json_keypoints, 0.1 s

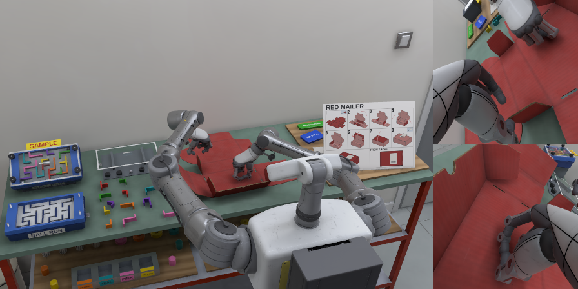R 717 -49 -1, 0 0 -100, 13 99 0, 0, tips 19 45 116, 26 54 115, 7 49 67, -11 46 60. L 833 120 90, 20 9 -98, -15 99 6, 16, tips 16 -28 122, 17 -74 124, 7 -46 80, -11 -44 71. Base. Camera -761 495 1274, 79 -23 -57, -27 -96 1
{"right": {"points": [717.4, -48.6, 119.0, 716.1, -58.5, -1.0, 718.7, -38.6, -1.0], "thumb": [19.3, 44.5, 115.8], "index": [26.3, 53.8, 115.4], "middle": [7.1, 48.8, 67.5], "ring": [-11.3, 46.4, 59.9]}, "left": {"points": [808.8, 109.0, 206.7, 829.9, 137.7, 90.7, 835.3, 102.5, 88.4], "thumb": [16.0, -28.1, 122.3], "index": [17.4, -73.5, 123.6], "middle": [6.6, -46.5, 80.1], "ring": [-11.2, -43.6, 70.9]}, "base": [0.0, 0.0, 0.000]}

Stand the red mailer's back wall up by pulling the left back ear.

{"right": {"points": [716.8, -49.1, 105.2, 715.2, -58.7, -14.8, 717.7, -38.8, -14.8], "thumb": [20.3, 51.6, 114.7], "index": [25.5, 50.3, 115.1], "middle": [7.1, 48.0, 68.0], "ring": [-11.3, 45.9, 60.2]}, "left": {"points": [810.5, 112.8, 183.5, 831.5, 141.0, 67.5, 836.7, 106.8, 65.3], "thumb": [15.9, -28.8, 122.3], "index": [17.3, -72.9, 123.3], "middle": [6.6, -46.6, 80.3], "ring": [-10.7, -43.0, 70.9]}, "base": [0.0, -0.1, 0.000]}
